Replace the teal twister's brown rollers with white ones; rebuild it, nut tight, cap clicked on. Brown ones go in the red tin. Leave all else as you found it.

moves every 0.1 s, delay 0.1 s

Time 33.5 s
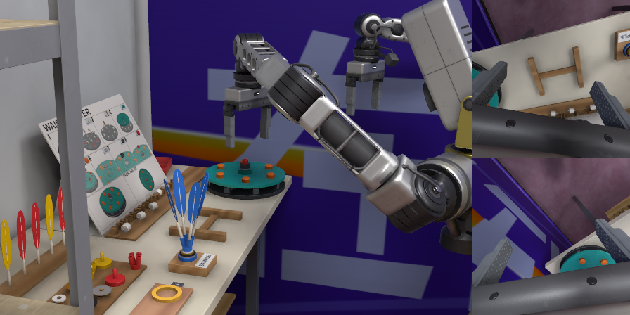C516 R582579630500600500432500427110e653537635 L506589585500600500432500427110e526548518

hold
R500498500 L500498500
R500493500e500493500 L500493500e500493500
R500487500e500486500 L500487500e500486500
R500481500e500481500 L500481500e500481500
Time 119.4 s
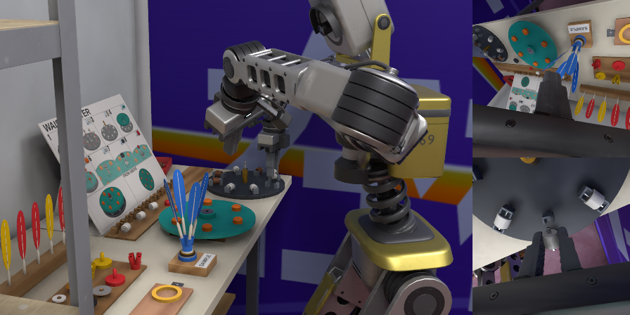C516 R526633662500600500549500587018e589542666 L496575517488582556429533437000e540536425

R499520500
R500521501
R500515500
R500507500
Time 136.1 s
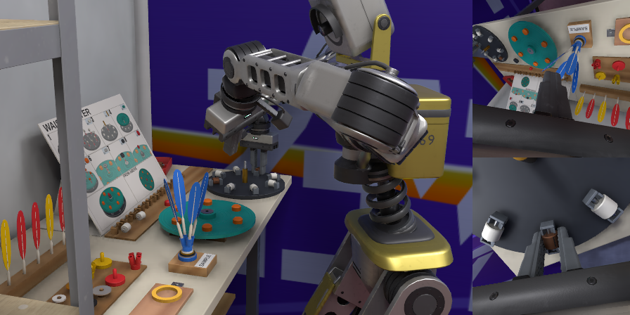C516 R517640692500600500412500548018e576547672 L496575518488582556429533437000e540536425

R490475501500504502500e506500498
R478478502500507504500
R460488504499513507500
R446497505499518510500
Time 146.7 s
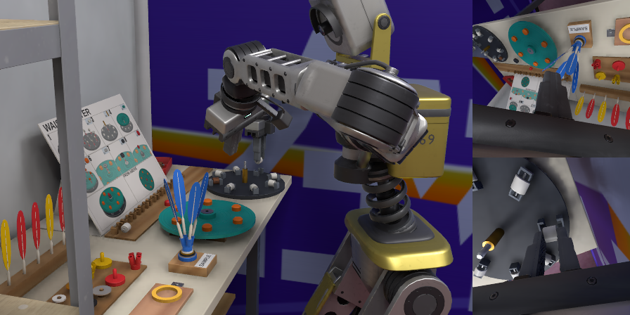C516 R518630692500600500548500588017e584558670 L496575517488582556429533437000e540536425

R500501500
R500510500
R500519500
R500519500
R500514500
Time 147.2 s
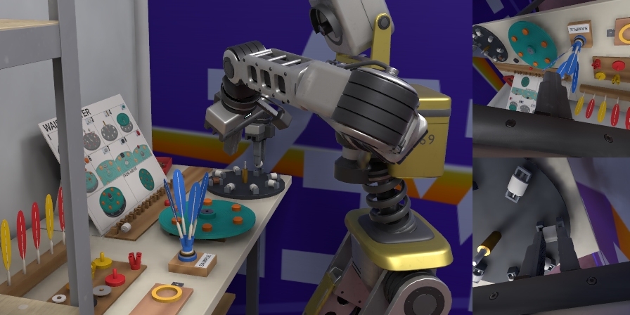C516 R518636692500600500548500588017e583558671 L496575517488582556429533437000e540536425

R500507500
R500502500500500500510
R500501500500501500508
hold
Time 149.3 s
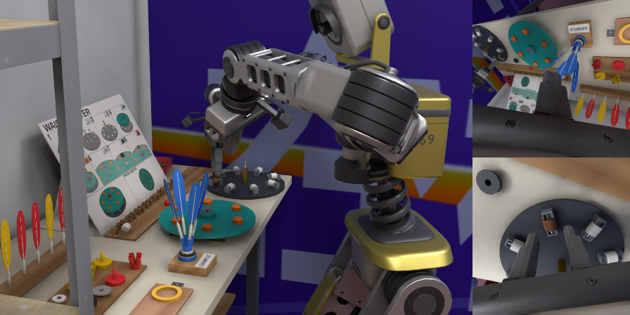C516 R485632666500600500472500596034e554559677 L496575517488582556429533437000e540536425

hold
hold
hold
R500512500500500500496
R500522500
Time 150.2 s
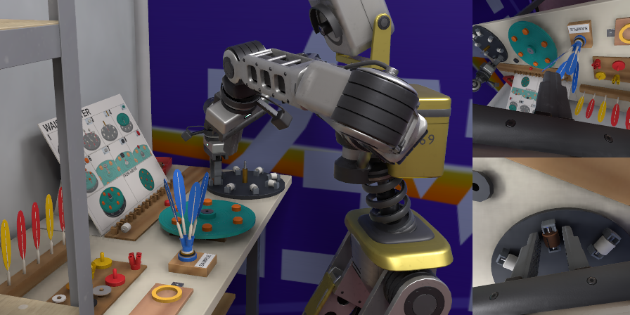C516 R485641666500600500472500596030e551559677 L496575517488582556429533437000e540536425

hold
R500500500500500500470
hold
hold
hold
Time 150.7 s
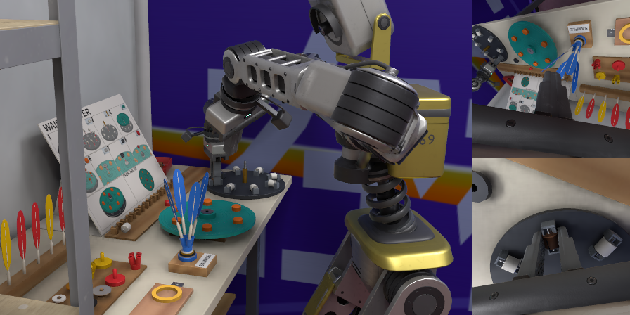C516 R485642666500600500472500596019e551559677 L496575517488582556429533437000e540536425

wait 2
R500489500
R499478501
R492475505500501502500
R482478511500503504500
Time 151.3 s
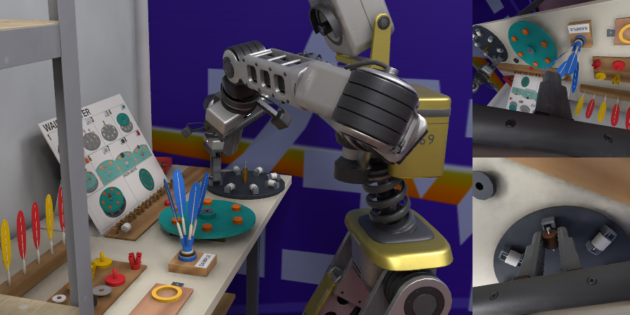C516 R484635667500600500473500596018e552558677 L496575517488582556429533437000e540536425

R468487520500506507500
R455497527500508510500
R448502531500509512500
R446502532499509512500
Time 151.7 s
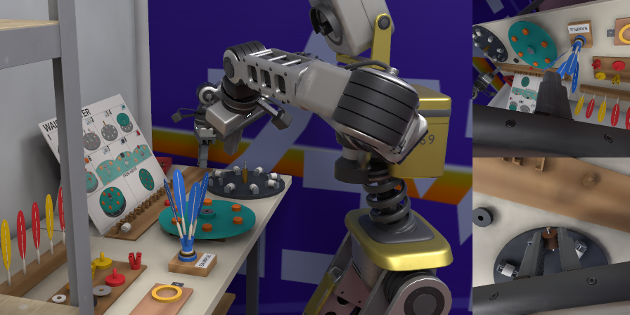C516 R469631676488599500482497598018e544559676 L496575517488582556429533437000e540536425

R446502533499509513500
R446502533499509513500
R446502533499509513500e460505488
R448501532499509512500
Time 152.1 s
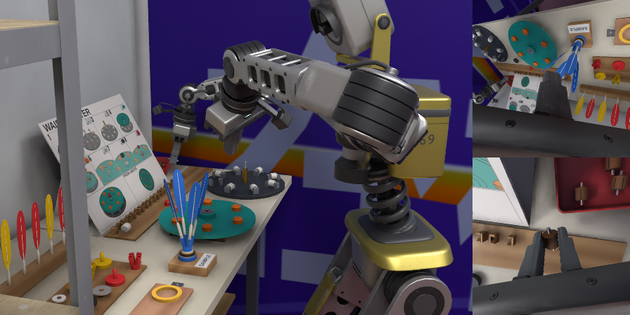C516 R446632690470596501496498600018e527562672 L496575517488582556429533437000e540536425

R458499526499507510500
R471501518499505507500
R485501510500503504500
R495501503
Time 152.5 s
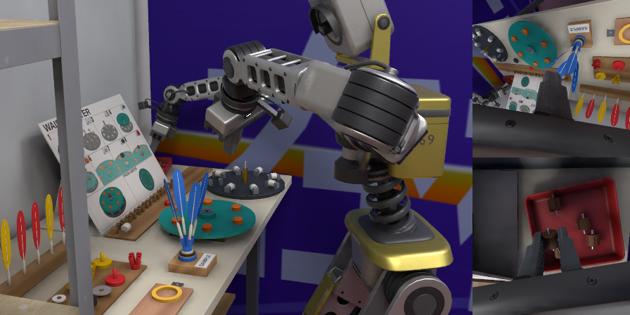C516 R430632700459591502506500600018e514566666 L496575517488582556429533437000e540536425

hold
hold
R500508501
R500516501
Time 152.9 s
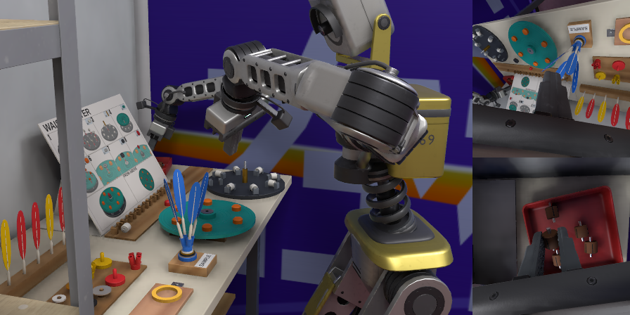C516 R429633701458591503506500600018e513566665 L496575517488582556429533437000e540536425

R499521500
R499521500
R500516500
R500511500
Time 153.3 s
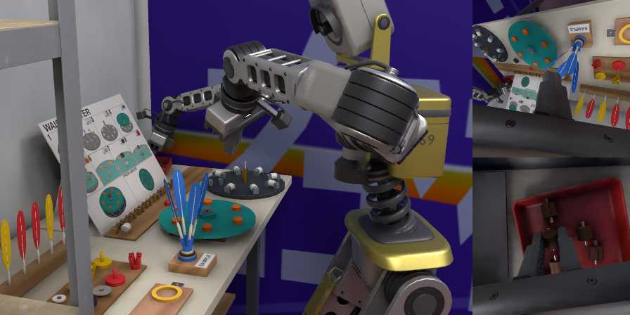C516 R429642701458591503506500600018e510571663 L496575517488582556429533437000e540536425

hold
R500501500500500501510
R501500500500500500509
R501500500500500500500
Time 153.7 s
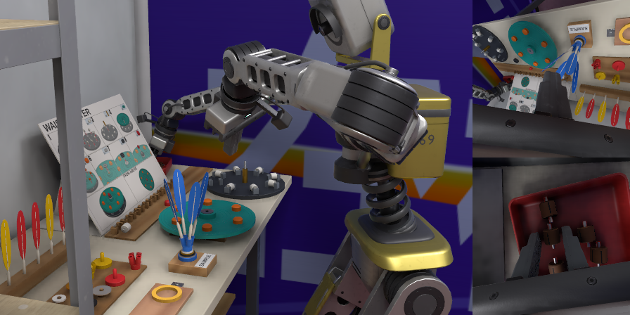C516 R429643701458591503506500600027e510572662 L496575517488582556429533437000e540536425

hold
hold
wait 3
R500489500
R500477500
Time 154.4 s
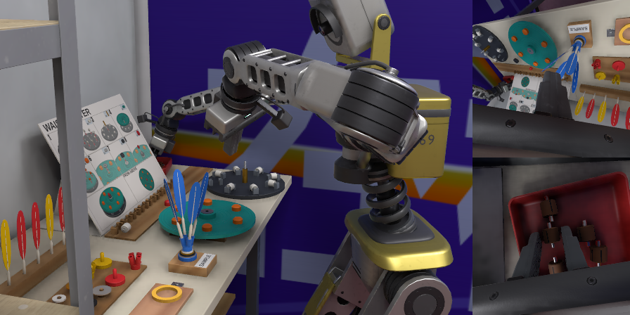C516 R429643701458591503506500600027e511571663 L496575517488582556429533437000e540536425

R504469498
R509467494500500499500
R519472486499501497500
R529479477499501496500
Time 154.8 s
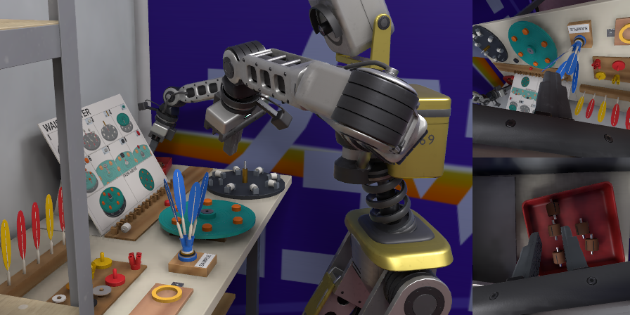C516 R432629699459591503507500600027e521563670 L496575518488582556429533437000e540536425

R533482470499501496500
R531484459499502495500
R525487448498502493503
R515492442498502493500
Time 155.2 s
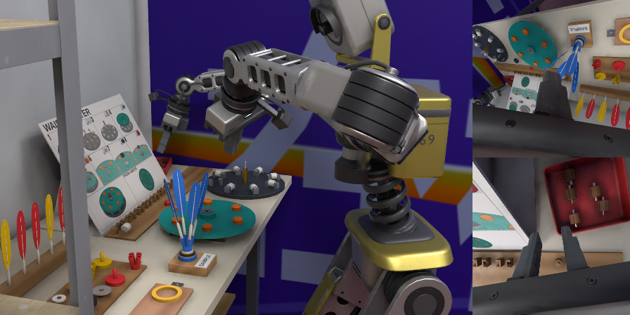C516 R445622684465594503509500600030e536559675 L496575518488582556429533437000e540536425

R506498439498502493500
R498504438499501493500
R493507439499501493500e469498490 Le500500500
R490508440499502494500e464497487
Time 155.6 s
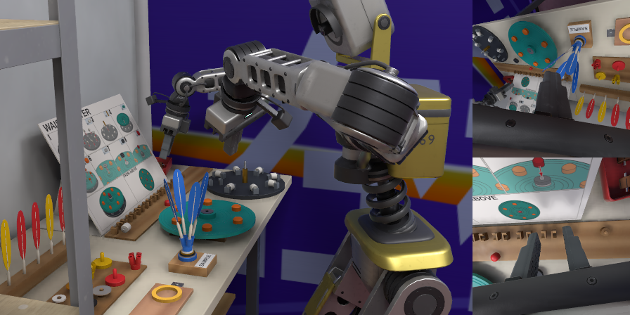C516 R447621657475597502512501599030e528559673 L496575517488582556429533437000e540536425

R487508441499502494500e460498483
R486511441499502494500e458501478
R486511442499502495500e458503474
R486510442499502495500e458501470
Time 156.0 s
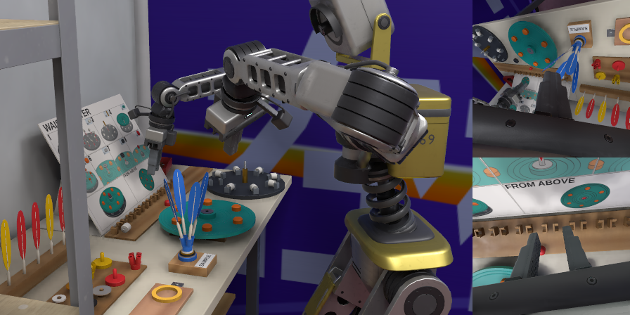C516 R441626631483599502515501599030e510559664 L496575517488582556429533437000e540536425

R487509441499502494503
R489508441499502494500
R491507440499502495500
R494505441499502495500
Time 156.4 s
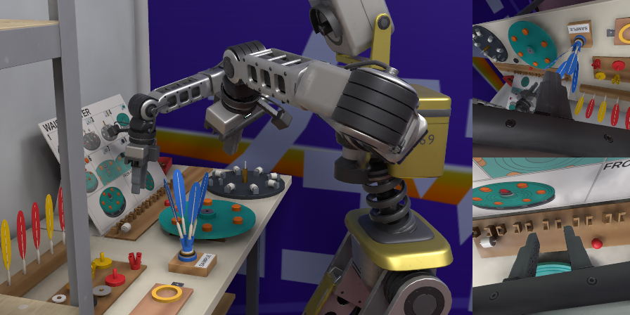C516 R436629605492600501518501598033e493561647 L496575517488582556429533437000e540536425

R496503444499501495500
R498502456500501495500
R499501470500501497500
R500500486
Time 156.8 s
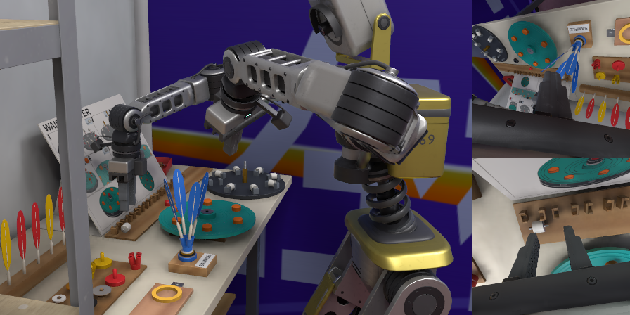C516 R434631584500600501521499598033e484563632 L496575517488582556429533437000e540536425

R500500497499500500500
hold
R500500500
R500503500500500500492
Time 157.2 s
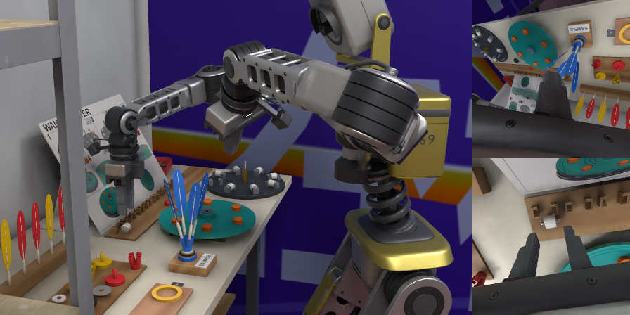C516 R434631582500600500521500598033e484563632 L496575518488582556429533437000e540536425

R499513501
R498522501
R498523500500501500500
R499518500
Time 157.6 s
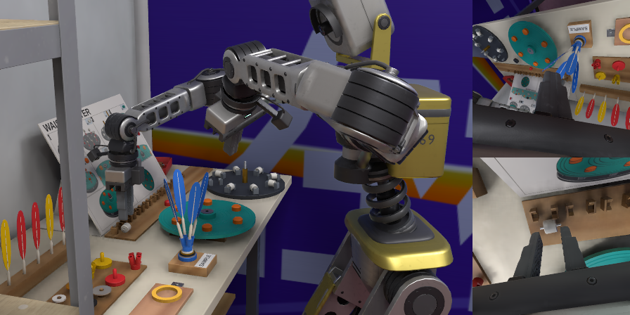C516 R433637582500600500521500598025e484566630 L496575518488582556429533437000e540536425

R500510501
hold
hold
R500499500500500500475
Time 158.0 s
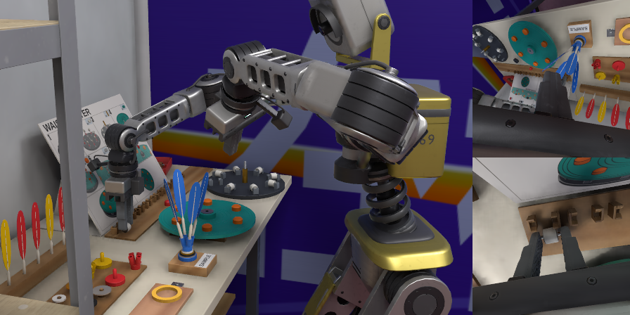C516 R433641582500600500522500598025e484568630 L496575517488582556429533437000e540536425

hold
hold
R500500500
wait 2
R500490500
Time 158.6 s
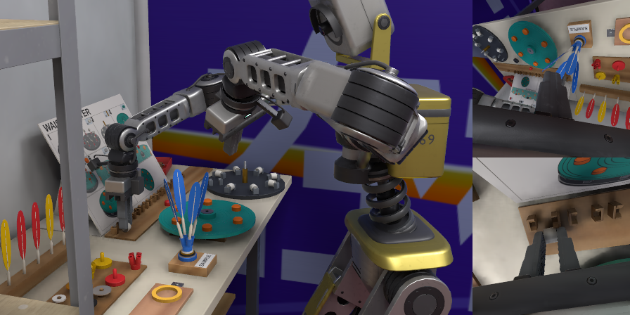C516 R433641582500600500522500598017e484568630 L496575517488582556429533437000e540536425

R501479501
R505474508500503500500
R511477517500507500500
R520484530500513500500e516487533
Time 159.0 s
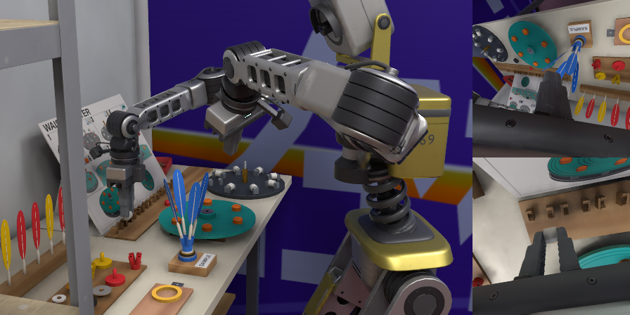C516 R436631585500600500526500596017e486563636 L496575517488582556429533437000e540536425

R527491541500517500500
R530495547500519499500
R531496549500520499500
R531497549500519499500
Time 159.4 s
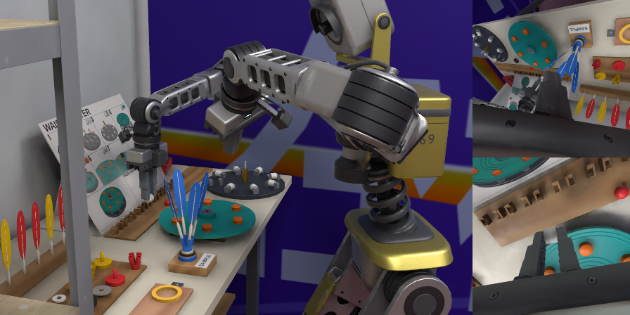C516 R448628605500600500552500585017e499560655 L496575518488582556429533437000e540536425

R531498549500518500500
R530499550500518500500
R529500550500518499500
R529501549500518499500
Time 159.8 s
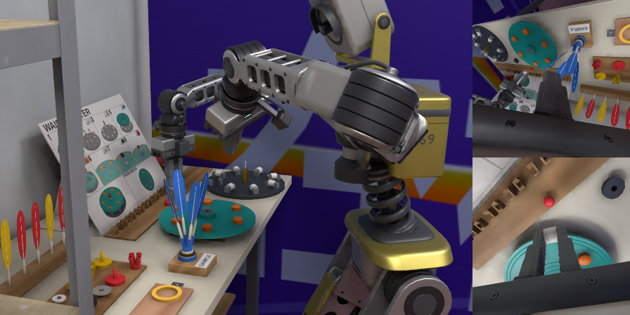C516 R462627627500600499574501568017e519560669 L496575517488582556429533437000e540536425

R529502549501517500500
R529503550501517500500
R529504550500517499500
R528504550500516499500
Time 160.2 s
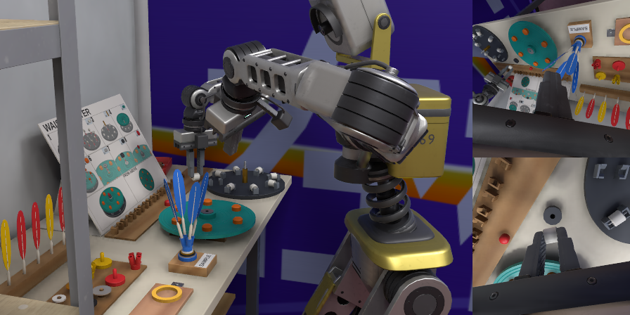C516 R475629648500600500589500546017e540559676 L496575517488582556429533437000e540536425

R527504547500515500500e540501503
R522504538500512500500e531502501
R515503527500508500500e520501499
R507501514501504500500e509500499
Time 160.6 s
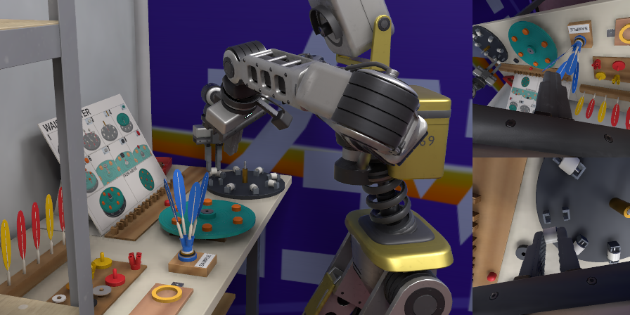C516 R485630665500600499596501529017e554560677 L496575518488582556429533437000e540536425

hold
hold
hold
R499510500
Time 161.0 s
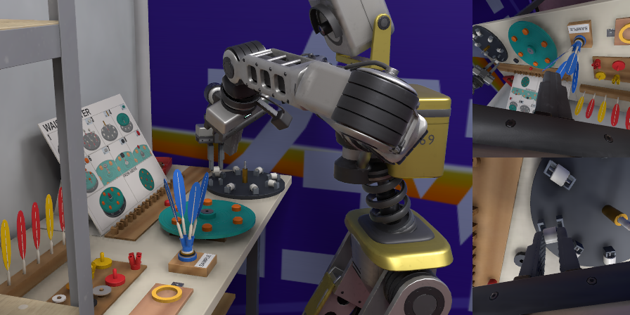C516 R485630666500600500596500528017e555560677 L496575517488582556429533437000e540536425

R499519500
R500520500
R500514500
R500507500
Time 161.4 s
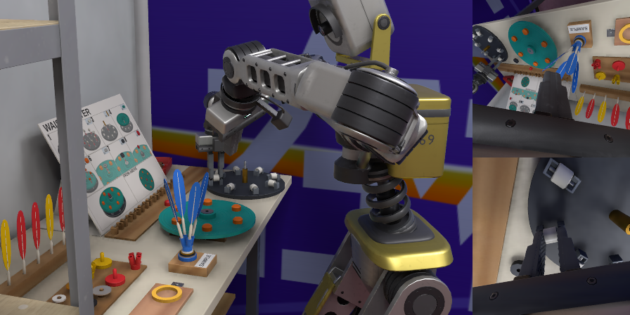C516 R485637666500600500596500528017e553560677 L496575518488582556429533437000e540536425

R500502500500501500510
R500500500500501500508
hold
hold
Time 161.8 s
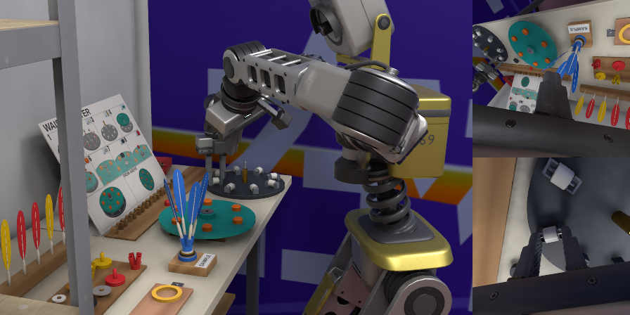C516 R485638666500600500596500527025e552560677 L496575517488582556429533437000e540536425

hold
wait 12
R500490500
R500480498500499500503
R500476490500497500500
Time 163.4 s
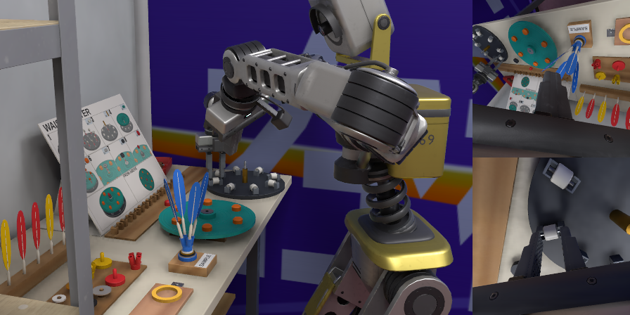C516 R485634666500600500596500528028e554559677 L496575518488582556429533437000e540536425

R499479479500494500506
R498487464500491500500
R498494451500487499506
R498497445500486499500
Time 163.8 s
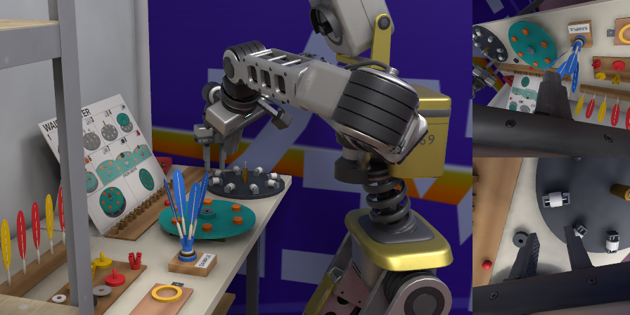C516 R484628651500600501591500541040e550559677 L496575517488582556429533437000e540536425

R498498443499485500506
R498498443499485500500
R498498444500485500506
R497498444500485500500e455499488 Le500500500
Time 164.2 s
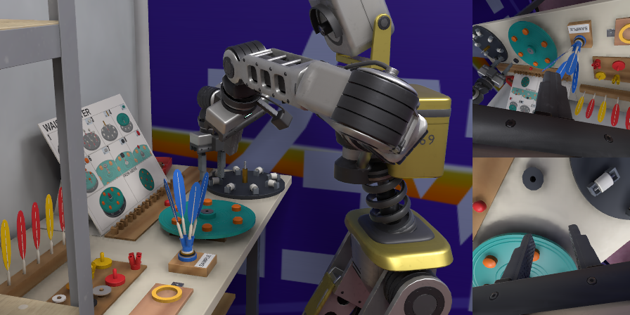C516 R483627629500600500582500558052e540560676 L496575518488582556429533437000e540536425

R497497443499485500506
R498497444499486500500
R499498447500487500500
R499499457500489500500
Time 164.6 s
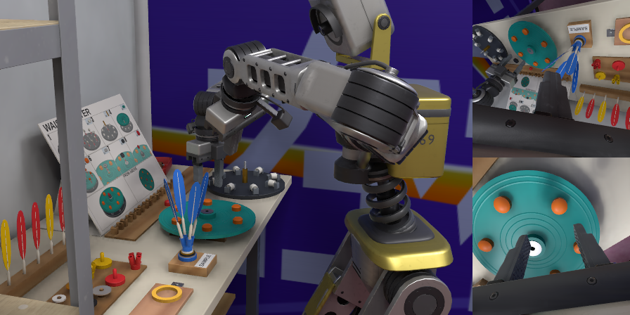C516 R482626602500600501565500576058e513560666 L496575518488582556429533437000e540536425

R499499470499492500500e473497481
R499499485499496500500e488498490
R499499496499499500503e497500497
hold
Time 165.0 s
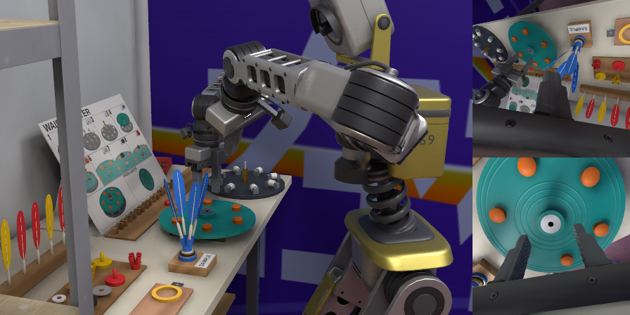C516 R482625594500600500559500581058e506559661 L496575517488582556429533437000e540536425

R500500501500500500500
R500500500
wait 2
R500509500500500500496
R500518500500500500493
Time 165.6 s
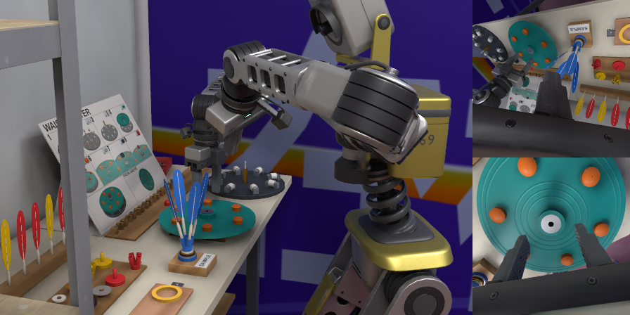C516 R482625594500600500559500581059e506560661 L496575517488582556429533437000e540536425

R501523500
R500524499
R500520500
R500514500
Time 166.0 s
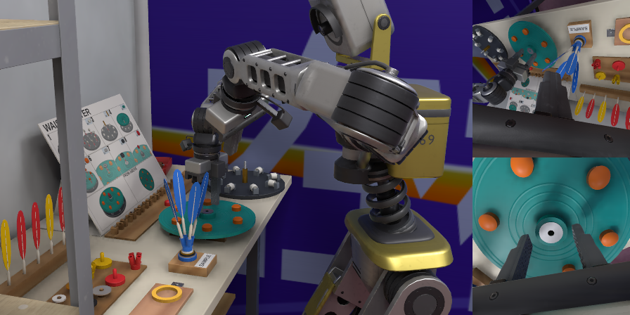C516 R482636594500600500559500581054e505564660 L496575517488582556429533437000e540536425

R500507500
hold
hold
R500500500500500500460
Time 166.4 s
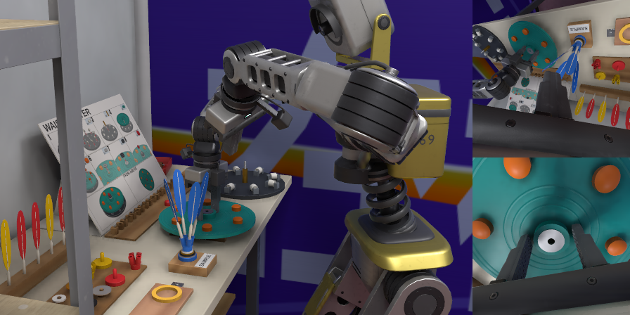C516 R482638594500600500559500581054e505565659 L496575517488582556429533437000e540536425

R500500500500500500460
R500500500500500500460
R500500500500500500490
R500500500500500500490
R500500500500500500490
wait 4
R500494500
R500486500
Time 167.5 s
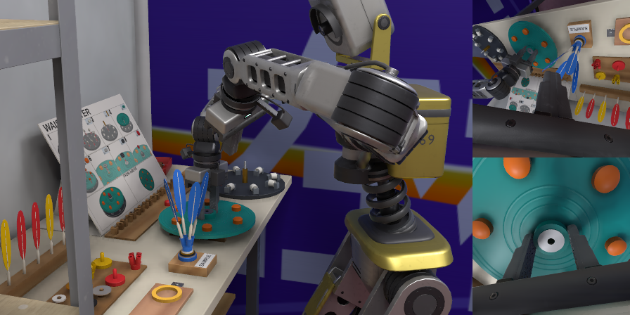C516 R482638594500600500559500581043e505564659 L496575517488582556429533437000e540536425

R500479502
R502475506
R504476513
R506480519
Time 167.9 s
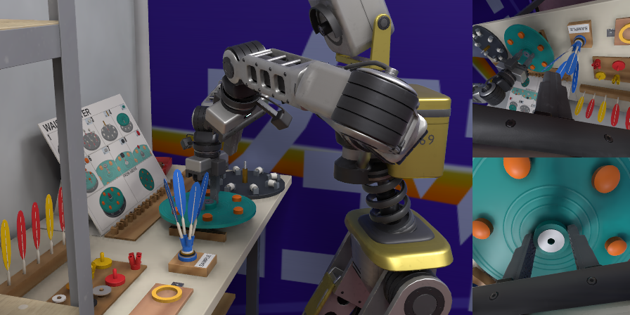C516 R482629596500600500559500581043e509561663 L496575517488582556429533437000e540536425

R508484527
R510486533
R512487539
R513489541
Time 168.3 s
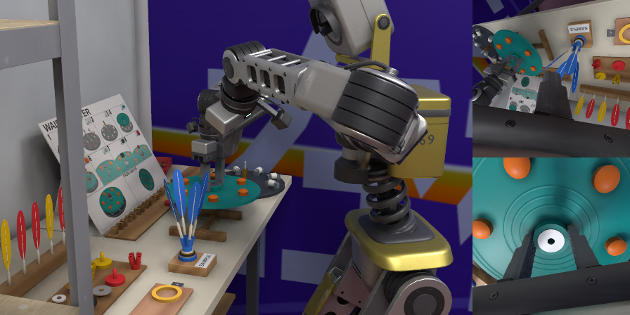C516 R486623608500600500559500581043e525559672 L496575518488582556429533437000e540536425

R514492542
R513495542
R513497543
R513499543e547503502
